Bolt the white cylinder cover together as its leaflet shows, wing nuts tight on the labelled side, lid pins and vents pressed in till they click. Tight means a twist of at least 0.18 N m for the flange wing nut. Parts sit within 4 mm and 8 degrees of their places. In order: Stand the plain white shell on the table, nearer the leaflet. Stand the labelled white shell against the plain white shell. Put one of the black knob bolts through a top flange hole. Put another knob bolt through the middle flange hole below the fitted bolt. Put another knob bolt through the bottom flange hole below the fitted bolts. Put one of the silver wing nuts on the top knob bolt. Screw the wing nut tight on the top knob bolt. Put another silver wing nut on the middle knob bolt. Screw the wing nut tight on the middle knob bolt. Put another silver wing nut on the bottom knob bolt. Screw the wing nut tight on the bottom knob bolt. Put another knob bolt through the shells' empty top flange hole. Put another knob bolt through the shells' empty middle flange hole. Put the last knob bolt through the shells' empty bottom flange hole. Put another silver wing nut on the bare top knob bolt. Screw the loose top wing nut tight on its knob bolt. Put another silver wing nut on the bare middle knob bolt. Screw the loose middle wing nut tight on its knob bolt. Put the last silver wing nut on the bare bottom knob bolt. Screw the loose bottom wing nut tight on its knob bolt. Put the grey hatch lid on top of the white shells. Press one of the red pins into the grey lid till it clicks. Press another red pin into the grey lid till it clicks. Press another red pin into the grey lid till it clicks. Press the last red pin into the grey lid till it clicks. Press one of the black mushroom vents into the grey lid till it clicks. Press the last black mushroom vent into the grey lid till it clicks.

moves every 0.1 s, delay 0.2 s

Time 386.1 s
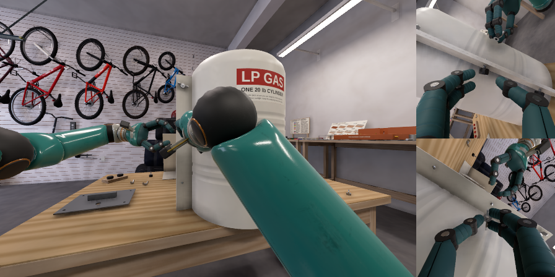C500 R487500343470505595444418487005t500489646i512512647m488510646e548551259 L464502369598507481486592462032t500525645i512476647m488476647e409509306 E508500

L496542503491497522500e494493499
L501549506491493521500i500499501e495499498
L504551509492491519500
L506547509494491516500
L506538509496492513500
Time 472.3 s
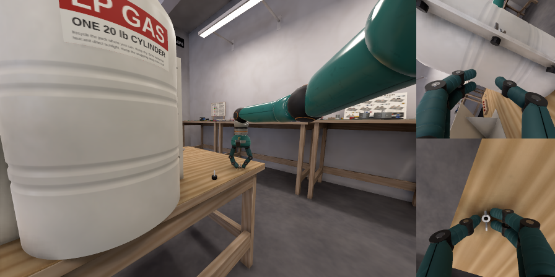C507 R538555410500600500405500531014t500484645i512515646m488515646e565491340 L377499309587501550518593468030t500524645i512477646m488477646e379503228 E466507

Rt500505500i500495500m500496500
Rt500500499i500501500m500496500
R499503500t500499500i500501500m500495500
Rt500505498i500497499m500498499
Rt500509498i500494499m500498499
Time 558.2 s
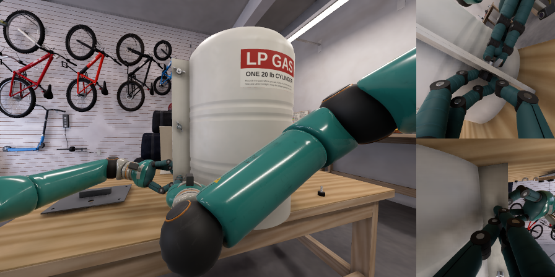C503 R485539344482512598402487484000t500524642i512522657m488524658e560497304 L476541357598512486483586452000t500512645i512483646m488508640e409528291 E506503

R496507499487506548500e514532485
R495506499487506547500m500489499e512531484
R494505500487506548500m500487498e511531482
R494503500487505549500e509531480
R493501499487505549500m500490499e506530479
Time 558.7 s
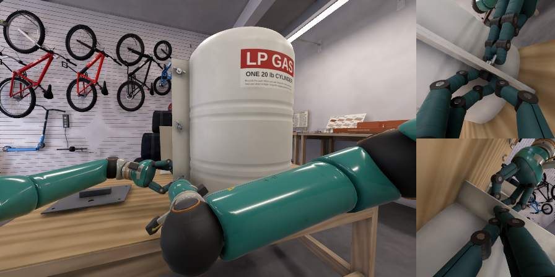C503 R483543343478519596451413506000t500524642i512522657m488525658e568515296 L476541357598512487483586452000t500512645i512483646m488508640e409528291 E506503

R492499499487506548500m500489499e503529478
R492498499487506548500e500528477
R493496500487505548500m500491499e499528475
R494495500487505548500m500489499e497527474
R494494500487506548500e494526473
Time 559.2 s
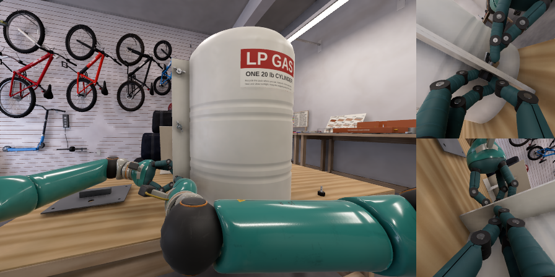C503 R478542342470518593540413530000t500524642i512522657m488524658e571531284 L476541357598512487483586452000t500512645i512483646m488508640e409528291 E506503

R495494501488505546500m500490499e492524473
R497496501492503529500m500489499
R499499500497501510500
R499501500
hold
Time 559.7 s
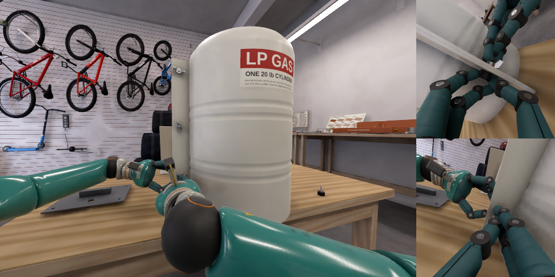C503 R475538342465513593589474537000t500524642i512521657m488523658e568543272 L476541357598512487483586452000t500512645i512483646m488508640e409528291 E506503

R500502500501499496500
R502505497505498479500
R505507493510496461500e509481521
R508508492512494453500e511475526
R509506493513494452500e508475525
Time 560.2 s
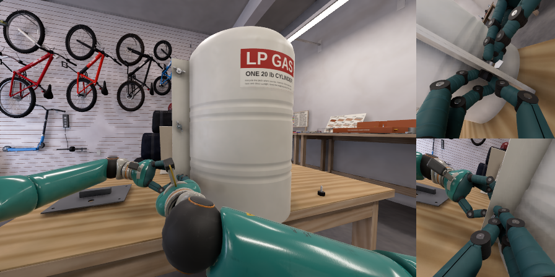C503 R476539341466514593585463537000t500524642i512522657m488522658e569542273 L476541357598512487483586452000t500512645i512483646m488508640e409528291 E506503

R509505496513495451500e503474525
R508503500512495452500e499473525
R508502502512495452500e497471524
R508501502512495452500e495471522
R508499503512495452500e493470520
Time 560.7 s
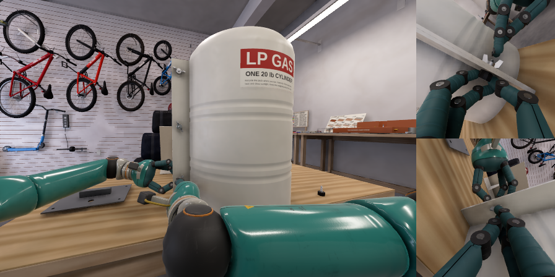C503 R481543338472519594517404524000t500524642i512523657m488522658e572528287 L476541357598512486483586452000t500512645i512483646m488508640e409528291 E506503

R508498503512495452500e491470519
R507495502513495451500e489469518
R506494502513495452500e486468517
R504493502512495452500e483467515
R502492502512496452500e481468513
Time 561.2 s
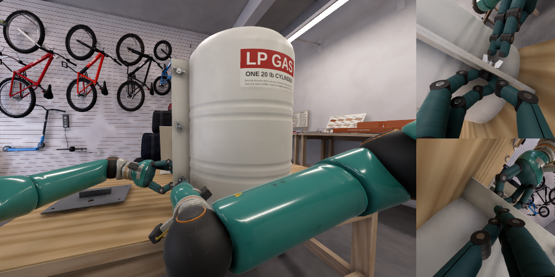C503 R485542340479517596431427498000t500524642i512523657m488522658e568512298 L476541357598512486483586452000t500512645i512483646m488509640e409528291 E506503

R500491501513495452500e478467511
R499491501513495452500e477467509
R498491501512496452500e475467507
R496491500512496452500e472467504
R493491500512495453500e471468501
